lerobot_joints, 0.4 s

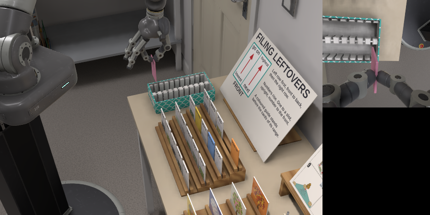R joints -108 47 -51 105 27 67 148, 229 480 986, -7 -8 -99, -66 -75 10, 0, tips 0 -13 175, 30 96 176, 0 9 178, -30 96 176. Torso joints 859. Base. Camera 1039 -619 1946, -43 61 -67, 84 54 -5
{"j1.pos": -107.6, "j2.pos": 47.3, "j3.pos": -50.6, "j4.pos": 105.4, "j5.pos": 27.0, "j6.pos": 66.6, "j7.pos": 148.4, "grip.pos": 0, "thumb_x.pos": 0.0, "thumb_y.pos": -12.6, "thumb_z.pos": 175.4, "index_x.pos": 30.3, "index_y.pos": 95.6, "index_z.pos": 175.9, "middle_x.pos": 0.0, "middle_y.pos": 9.4, "middle_z.pos": 177.7, "ring_x.pos": -30.3, "ring_y.pos": 95.6, "ring_z.pos": 175.9, "t1.pos": 858.7, "forward.pos": 0.0, "left.pos": 0.0, "turn_left.pos": 0.0}

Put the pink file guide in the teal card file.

{"j1.pos": -105.8, "j2.pos": 50.5, "j3.pos": -48.0, "j4.pos": 105.7, "j5.pos": 31.4, "j6.pos": 63.0, "j7.pos": 147.3, "grip.pos": 0, "thumb_x.pos": 0.0, "thumb_y.pos": -4.6, "thumb_z.pos": 172.1, "index_x.pos": 30.3, "index_y.pos": 95.4, "index_z.pos": 176.0, "middle_x.pos": 0.0, "middle_y.pos": -4.5, "middle_z.pos": 171.7, "ring_x.pos": -30.3, "ring_y.pos": 95.4, "ring_z.pos": 176.0, "t1.pos": 858.7, "forward.pos": 0.1, "left.pos": 0.0, "turn_left.pos": 0.0}
